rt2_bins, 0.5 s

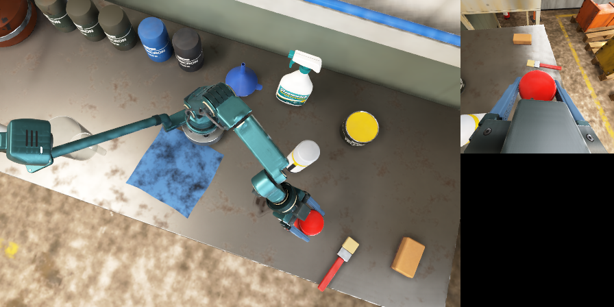R 429 119 1115, 60 37 -71, 51 -86 -2, 65. Camera 322 -69 1913, -19 10 -98, 44 90 1

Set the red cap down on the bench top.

0 107 113 128 126 129 161 78
